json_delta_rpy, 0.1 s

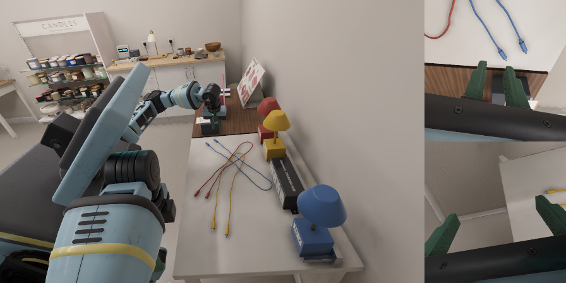R 342 -128 1053, 0 0 -100, 0 100 0, 110. L 478 524 945, 4 25 -97, -98 18 0, 26. Base. Camera 493 -378 1484, -4 82 -57, 100 -1 -9

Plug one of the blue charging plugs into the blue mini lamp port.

{"left": {"position": {"x": -0.9, "y": 8.1, "z": -10.9}, "rotation": {"roll": 0.7, "pitch": -0.2, "yaw": 4.2}}}
